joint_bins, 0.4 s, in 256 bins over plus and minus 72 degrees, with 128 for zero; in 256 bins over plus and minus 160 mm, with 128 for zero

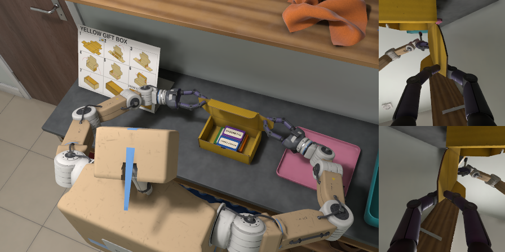R joints 56 50 -70 73 -6 48 -30, 539 -193 158, 37 93 0, -93 37 0, 1, tips 0 -7 146, 0 10 147. L joints 63 33 -77 63 -8 47 -30, 550 78 157, 23 -97 0, 97 23 -1, 2, tips 0 8 147, 0 -10 147. Torso joints 414. Base. Camera -284 -388 1397, 47 31 -83, 40 -91 -11

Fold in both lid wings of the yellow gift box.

103 140 131 179 164 56 125 0 128 134 125 128 119 123 104 142 137 183 154 56 124 0 128 118 122 128 140 121 128 128 128 128
